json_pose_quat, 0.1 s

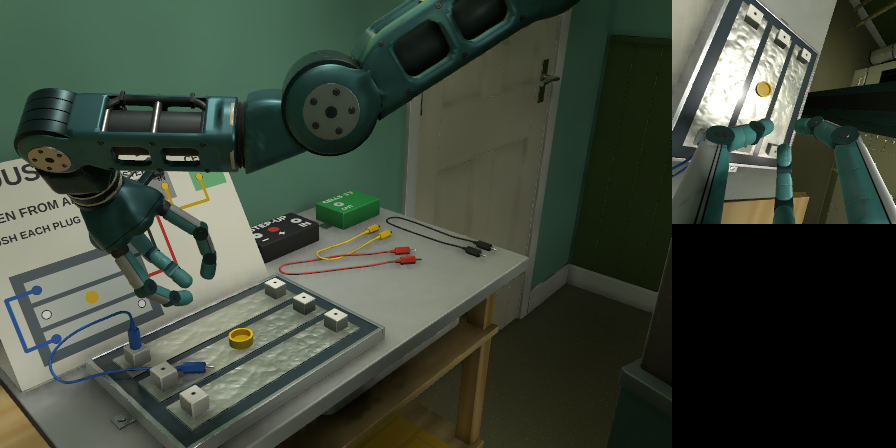R 342 374 156, -17 -55 -82, -95 -13 29, 29, tips 0 -23 152, 20 11 152, -20 11 152. Camera -305 535 510, 80 -46 -40, -50 -87 0
{"arm": {"position": [0.342, 0.374, 0.156], "rotation": [0.280, 0.743, -0.599, 0.109], "gripper": 0.029, "thumb": [0.000, -0.023, 0.152], "index": [0.020, 0.011, 0.152], "middle": [-0.020, 0.011, 0.152]}}

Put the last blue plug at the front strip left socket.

{"arm": {"rotation": [0.281, 0.743, -0.598, 0.110], "gripper": 0.030, "index": [0.020, 0.012, 0.151], "middle": [-0.020, 0.012, 0.152]}}
